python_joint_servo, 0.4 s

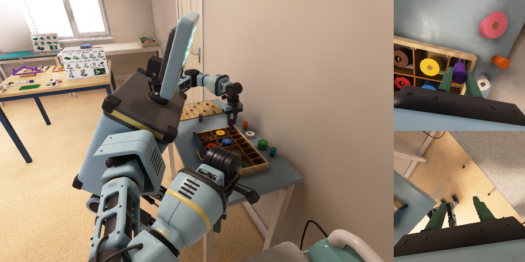R joints -47 102 99 133 105 -103 67, 359 -337 181, 0 0 -100, -18 -98 0, 63. L joints 126 72 -94 114 91 -89 153, 459 376 88, 0 0 -100, 93 36 0, 29. Torso joints 328. Base. Camera 329 -705 720, -6 84 -54, 100 6 -2
right.servo_j([-0.813, 1.780, 1.721, 2.326, 1.834, -1.789, 1.174])
right.gripper.move(0.063)
left.servo_j([2.203, 1.250, -1.642, 1.986, 1.584, -1.559, 2.675])
left.gripper.move(0.029)
torso.move(0.328)
base.move(0.000, 0.000, 0.000)

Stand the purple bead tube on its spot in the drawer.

left.servo_j([2.128, 1.247, -1.663, 1.974, 1.532, -1.477, 2.669])
left.gripper.move(0.025)
